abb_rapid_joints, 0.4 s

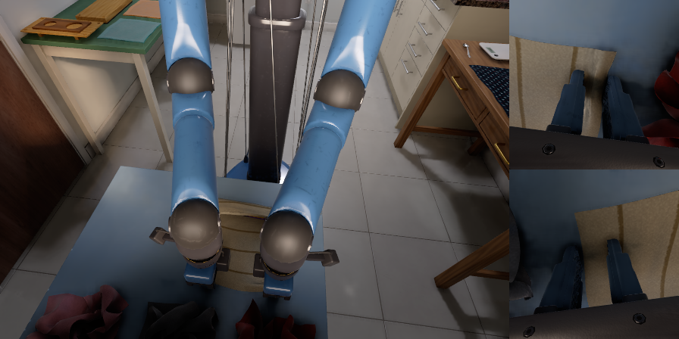R joints -15 32 57 0 -89 -75, 598 -74 132, 0 0 -100, -100 0 0, 28. L joints -16 33 55 0 -88 -74, 601 65 132, 0 0 -100, 100 0 0, 22. Torso joints 705. Base. Camera 794 29 727, -65 -6 -76, -12 99 3
T_ROB_R: MoveAbsJ [-15.2,31.9,56.6,0.2,-88.7,-74.8], vmax, fine, tool0;
T_ROB_R: g_MoveTo 27.9;
T_ROB_L: MoveAbsJ [-16.2,33.0,54.6,-0.2,-88.0,-73.8], vmax, fine, tool0;
T_ROB_L: g_MoveTo 22.2;
Set_torso [705.5];
Set_base [0.0,0.0,0.0];

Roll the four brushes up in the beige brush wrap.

T_ROB_R: MoveAbsJ [-15.2,31.9,56.0,0.3,-88.3,-74.8], vmax, fine, tool0;
T_ROB_R: g_MoveTo 19.0;
T_ROB_L: MoveAbsJ [-16.2,33.2,53.8,-0.2,-87.4,-73.8], vmax, fine, tool0;
T_ROB_L: g_MoveTo 19.2;
